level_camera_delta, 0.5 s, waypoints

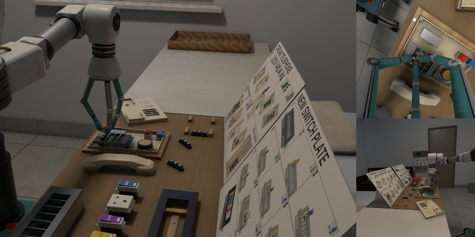R -190 457 987, -2 100 -1, 99 2 -15, 17, tips 0 -16 199, 12 8 199, -12 7 199. Camera 1295, 1 40 92, 100 -2 0

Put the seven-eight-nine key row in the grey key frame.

R507496500500497500508t500494500i507503500m494504501
